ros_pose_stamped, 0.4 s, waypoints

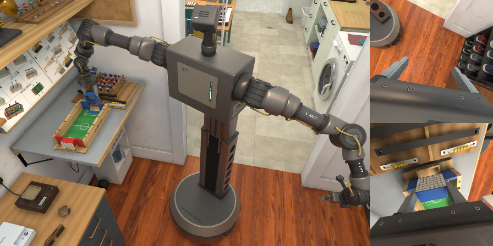R 259 -731 1077, 13 21 -97, -47 87 12, 70. L -67 710 902, -41 -17 -90, -54 84 9, 110. Base. Camera 893 562 2074, -55 -46 -70, -63 78 -2
right_pose: {position: {x: 0.2592, y: -0.7311, z: 1.0766}, orientation: {x: -0.236, y: 0.964, z: 0.085, w: 0.090}}
right_gripper: {position: 0.0695}
left_pose: {position: {x: -0.0668, y: 0.7098, z: 0.9024}, orientation: {x: 0.286, y: -0.931, z: 0.021, w: 0.225}}
left_gripper: {position: 0.1100}
base: {forward: 0.0000, left: 0.0000, turn_left: 0.000}

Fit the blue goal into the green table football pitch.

right_pose: {position: {x: 0.2570, y: -0.7251, z: 1.0636}, orientation: {x: -0.241, y: 0.965, z: 0.041, w: 0.098}}
right_gripper: {position: 0.0645}
left_pose: {position: {x: -0.0671, y: 0.7100, z: 0.9022}, orientation: {x: 0.286, y: -0.931, z: 0.021, w: 0.225}}
